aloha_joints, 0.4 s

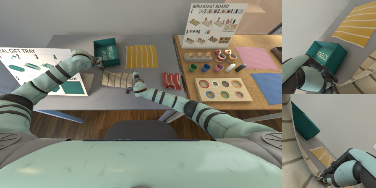R joints 37 11 -62 82 -12 -69 99, 513 46 822, 49 9 -87, 86 14 50, 0, tips 10 38 104, 18 38 104, 3 40 106. L joints 37 55 -39 105 57 -75 67, 525 255 905, 3 0 -100, -100 8 -3, 0, tips 12 -43 103, 19 -44 106, 4 -32 101. Torso joints 296. Base. Head 0 60. Camera 95 2 1403, 43 0 -90, 0 -100 0
[0.638, 0.968, -0.688, 1.836, 0.993, -1.314, 1.174, 0.00, 0.012, -0.043, 0.103, 0.019, -0.044, 0.106, 0.004, -0.032, 0.101, 0.653, 0.193, -1.087, 1.426, -0.213, -1.198, 1.724, 0.00, 0.010, 0.038, 0.104, 0.018, 0.038, 0.104, 0.003, 0.040, 0.106, 0.296, 0.000, 0.000, 0.000, 0.000, 1.052]

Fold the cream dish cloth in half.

[0.641, 0.960, -0.696, 1.812, 0.998, -1.322, 1.175, 0.00, 0.017, -0.069, 0.086, 0.015, -0.020, 0.093, 0.005, -0.029, 0.098, 0.670, 0.180, -1.011, 1.479, -0.006, -1.305, 1.593, 0.00, 0.017, 0.070, 0.086, 0.015, 0.018, 0.093, 0.005, 0.026, 0.099, 0.296, 0.000, 0.000, 0.000, 0.000, 1.052]
